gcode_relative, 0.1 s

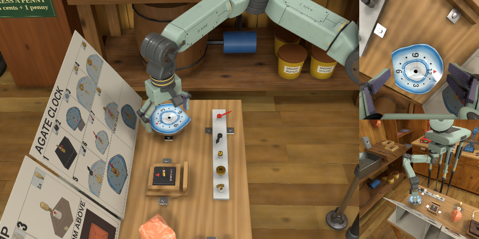R 724 244 34, 0 0 -100, 59 81 0, 120. Camera 347 964 899, 29 -62 -73, -93 -37 -5

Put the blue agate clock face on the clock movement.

G4 P0
